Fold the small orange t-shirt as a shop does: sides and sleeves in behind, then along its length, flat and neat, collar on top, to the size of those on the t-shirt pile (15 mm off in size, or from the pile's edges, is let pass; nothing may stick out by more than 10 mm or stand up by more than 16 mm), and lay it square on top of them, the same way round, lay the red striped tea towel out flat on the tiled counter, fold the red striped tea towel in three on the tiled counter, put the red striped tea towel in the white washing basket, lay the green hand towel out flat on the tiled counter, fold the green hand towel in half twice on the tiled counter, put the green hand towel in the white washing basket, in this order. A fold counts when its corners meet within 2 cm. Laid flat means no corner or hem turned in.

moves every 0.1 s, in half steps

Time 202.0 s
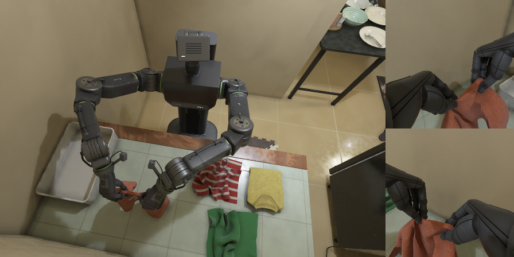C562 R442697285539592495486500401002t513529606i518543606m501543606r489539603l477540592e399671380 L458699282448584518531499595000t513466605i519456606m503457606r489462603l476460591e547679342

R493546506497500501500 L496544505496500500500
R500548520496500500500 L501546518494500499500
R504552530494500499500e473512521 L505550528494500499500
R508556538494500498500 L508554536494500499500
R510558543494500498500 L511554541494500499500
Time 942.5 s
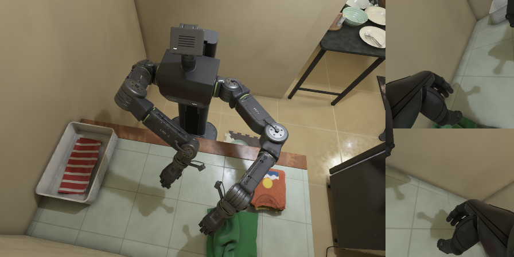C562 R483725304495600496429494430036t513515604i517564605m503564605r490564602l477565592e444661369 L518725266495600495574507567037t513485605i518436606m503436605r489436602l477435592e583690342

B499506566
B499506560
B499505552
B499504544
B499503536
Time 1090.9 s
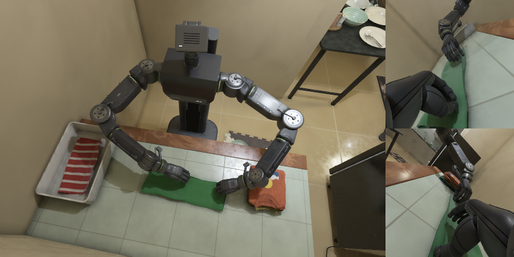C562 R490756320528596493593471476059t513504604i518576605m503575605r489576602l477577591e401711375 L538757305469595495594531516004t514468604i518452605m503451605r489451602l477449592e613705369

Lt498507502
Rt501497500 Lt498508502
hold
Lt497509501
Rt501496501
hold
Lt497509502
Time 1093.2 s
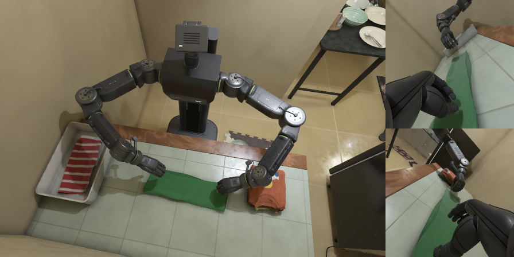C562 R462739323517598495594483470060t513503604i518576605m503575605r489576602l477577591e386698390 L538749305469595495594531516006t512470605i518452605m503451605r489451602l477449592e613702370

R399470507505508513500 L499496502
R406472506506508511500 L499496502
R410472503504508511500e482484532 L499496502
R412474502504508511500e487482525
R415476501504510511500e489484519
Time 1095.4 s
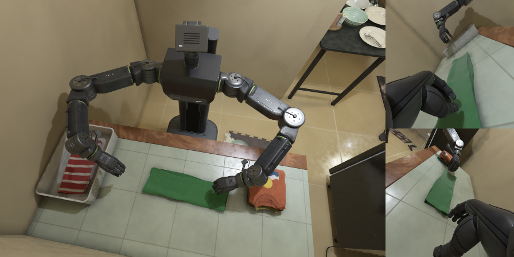C562 R420729321499600500591501458060t513503604i518576605m503575605r489576602l477577591e380693400 L532748305469595495594531516006t512470605i518452605m503451605r489451602l477449592e612701368

R539520486497494492500 L434492507e476492470
R540520487497494492500 L431492508498500504500e471492470
R542522488496494489500 L429494509e468488467
R542524488496492489500 L427496508498500504500
R540524487494492489500 L423498506
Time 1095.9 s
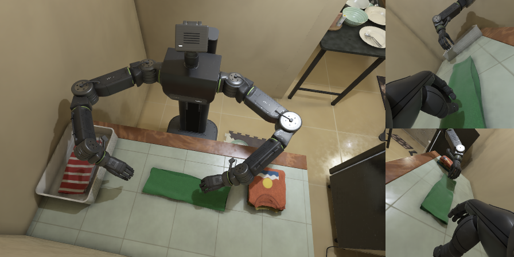C562 R428733318506600498593494463060t513503604i518576605m503575605r489576602l477577591e382696396 L517747306468594494593533516006t512470605i518452605m503451605r489451602l477449592e606699361

R538526488494492489500 L421500506498500504500
R538528488495492491500 L417504506498500504500
R538528488497492492500e515516476 L414508507498500504500
R535530489497494492500e513514475 L414512507498500504500
R533530488497494492500 L419516507498500504500
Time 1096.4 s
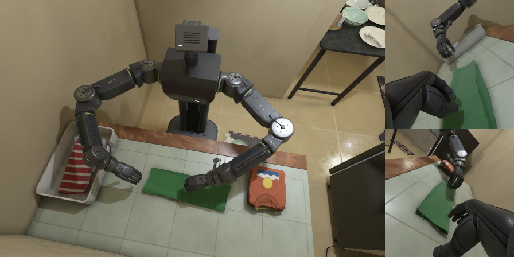C562 R436739315512599496594488468060t513503604i518576605m503575605r489576602l477577591e384700392 L501748307466594494593535516006t513470605i518452605m503451605r489451602l477449592e597698353

R531530489497494492500 L430518505498500504500
R528528490497494492500 L446518505498500504500
R525526491 L468516504
R520524493498496495500 L486516503e486508492
R517520496498496495500 L497516503e492508494
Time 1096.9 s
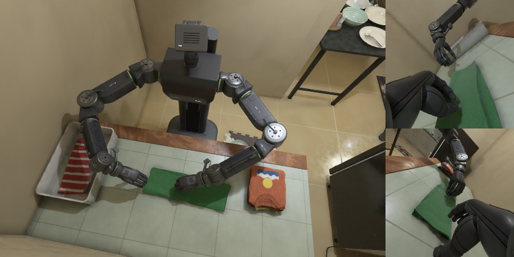C562 R441745313517598495594482472060t513503604i518576605m503575605r489576602l477577591e387703389 L490752307464593494592536515006t513470605i518452605m503451605r489451602l477449592e589700348

R513516499 L499516502
R509512499 L499514502
R507510499499500497500 L501514503
R506508501 L501514503
R504506502 L501512503
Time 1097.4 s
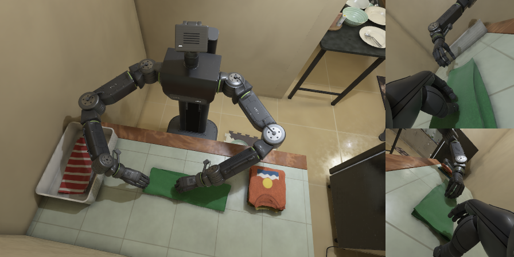C562 R444748312519598495594480473060t513503604i518576605m503575605r489576602l477577591e387706388 L490756307464593494592537515006t513470605i518452605m503451605r489451602l477449592e589702348

R504504502498500499500
hold
hold
hold
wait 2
Rt500514500i499501501m500512500r500508500l500509496
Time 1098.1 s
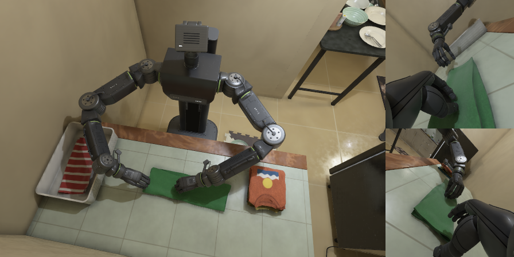C562 R444749312520598494594479473060t513503604i518576605m503575605r489576602l477577591e387706388 L490756307464593494592537515006t513470605i518452605m503451605r489451602l477449592e588702348

Rt500521500i501515497m500515499r499515497l499506497
Ri501515497m500515498r499515497l498506497
Ri502515495m500515496r499515495l497507496
Ri501514494m500513497r499511497l497509494
Ri501514493m500510497r499508497l498509494
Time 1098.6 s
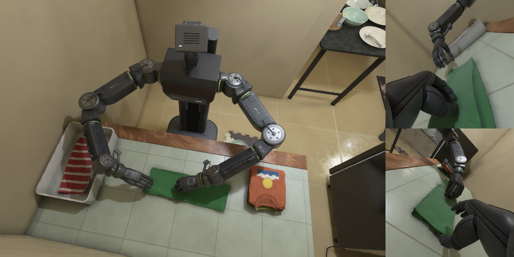C562 R444749312520598494594479473062t513523605i519596600m503599602r488598597l474589585e387706388 L490756307464593494592537515006t513470605i518452605m503451605r489451602l477449592e588702348

Rm500507498r500506498l498508494
Ri501506496m500506498r500505498
Rm500505499r500504498
Ri500502499m500504499r500504498
Rm500504499
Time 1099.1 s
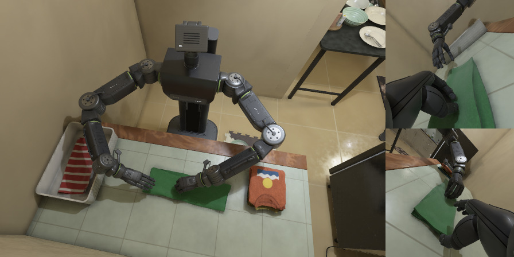C562 R444749312520598494594479473072t513524604i520608594m503610599r488607594l472597579e387706388 L490756307464593494592537515006t513470605i518452605m503451605r489451602l477449592e588702348

hold
Rr500501500
hold
Rt500501500
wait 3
R504506502499500497500
R504514500
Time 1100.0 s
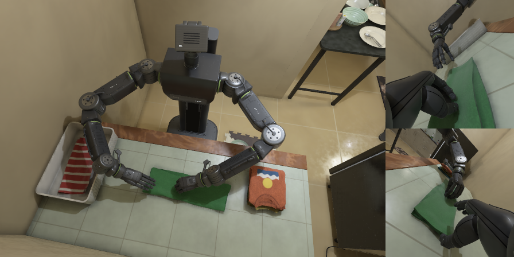C562 R444750312520598494594479473073t513525604i520608594m503612599r488608594l472597579e387707388 L490756307464593494592537515006t513470605i518452605m503451605r489451602l477449592e588702348

R505518498500500496500 Lt500501500
R505520498500500496500
R506518501499500493500
R506518501e504508495
R506518501498502495500
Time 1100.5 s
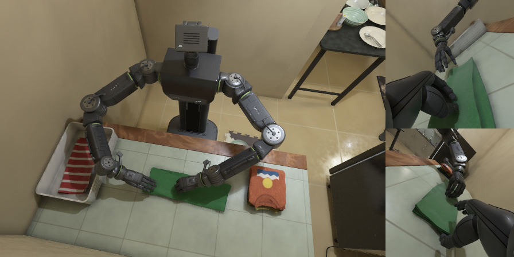C562 R445753311524597493593475473073t513525604i520608594m503612599r488608594l472597579e388710387 L490756307464593494592537515006t513470604i518452605m503451605r489451602l477449592e588702348

R504516500498502495500
R504516500
R504516500500500496500
R506512501
R506508501497500497500
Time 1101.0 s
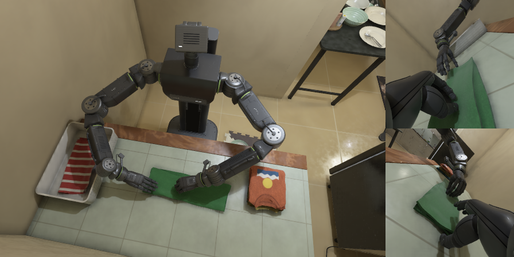C562 R446757311527596493592472473073t513525604i520608594m503612599r488608594l472597579e389712387 L490756307464593494592537515006t513470604i518452605m503451605r489451602l477449592e589703348

R506504501
R509502499499500497500
R509500499
R511498500t500499499
R511498500t500496500
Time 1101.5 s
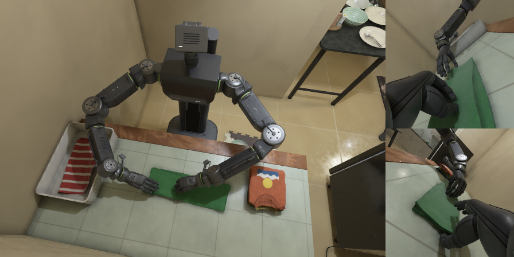C562 R448758310528596492592470473073t513524604i520608594m503612599r488608594l472597579e389713387 L490756307464593494592537515006t513470604i518452605m503451605r489451602l477449592e589703348

R511498500
R508498501t498497500
R506496501t500498500 Lt501500500
R506496501t503499500
R506494501t504499500
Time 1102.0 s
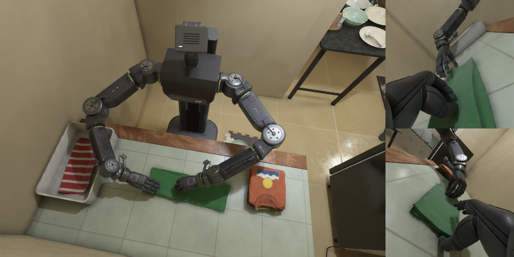C562 R449757310528596492592471473077t513520604i520608594m503612599r488608594l472597579e390713386 L490756307464593494592537515006t513470604i518452605m503451605r489451602l477449592e589703348

R506494501t499500500
R506492502t496500500
R506492502
R506492502 Lt500501501
R506494502t499500500
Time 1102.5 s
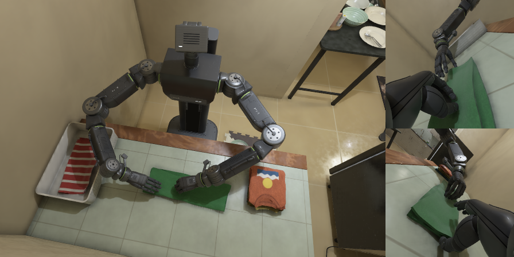C562 R451756310528596492592471473077t511520604i520608594m503612599r488608594l472597579e390712386 L490756307464593494592537515006t513470604i518452605m503451605r489451602l477449592e589703348

hold
hold
hold
R492498503 Lt500501500
R485498504
R480498507
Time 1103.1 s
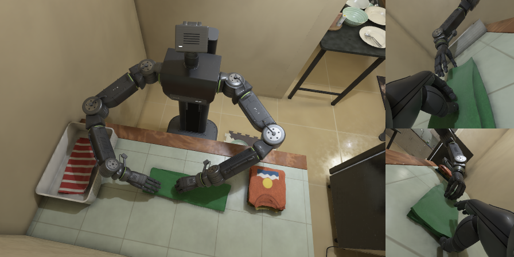C562 R450756310528596492592470473077t511520604i520608594m503612599r488608594l472597579e389712386 L490756307464593494592537515006t513470605i518452605m503451605r489451602l477449592e589703348

R480498507
R485500504
Lt500501500
hold
R499498502
hold
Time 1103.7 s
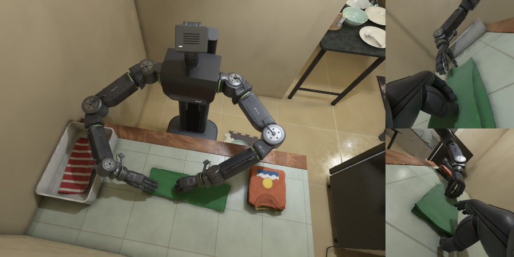C562 R447756311528596492592470473077t511520604i520608594m503612599r488608594l472597579e389712387 L490756307464593494592537515006t513470605i518452605m503451605r489451602l477449592e589703348

hold
Rt501495500
Rt502505500
hold
hold
Rt501502500 Lt499501500
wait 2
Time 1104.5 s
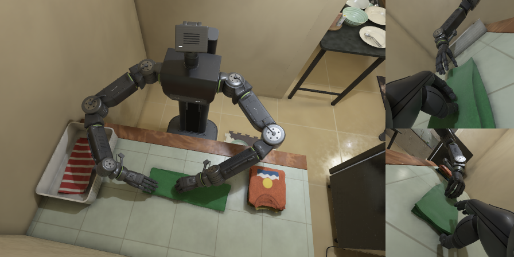C562 R447756311528596492592470473073t513524604i520608594m503612599r488608594l472597579e389712387 L490756307464593494592537515006t512470604i518452605m503451605r489451602l477449592e589703348

Lt500501500
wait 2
R499504502
R499508502
R499510502499500502500
R499508502
R500506500
